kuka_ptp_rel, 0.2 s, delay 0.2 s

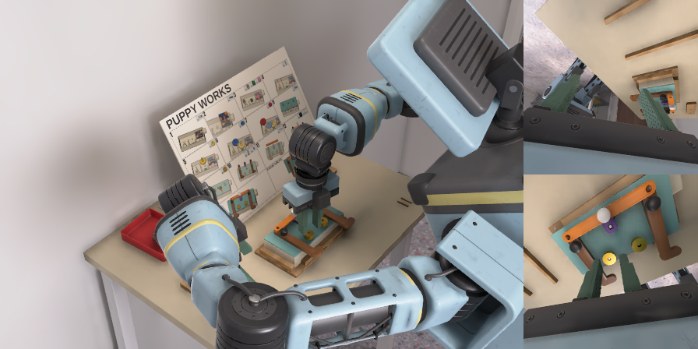R joints 121 -5 -89 82 90 -91 103, 446 112 80, -1 0 -100, -27 -96 1, 27. L joints 139 65 -109 100 -54 91 -99, 436 321 128, -34 -37 -87, 75 -66 -1, 90. Torso joints 352. Base. Camera -161 980 1068, 50 -59 -63, -77 -64 -1

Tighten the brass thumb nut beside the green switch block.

R: PTP_REL {A1 -0.57, A2 0.83, A3 0.70, A4 0.97, A5 -0.64, A6 -0.68, A7 -22.32}
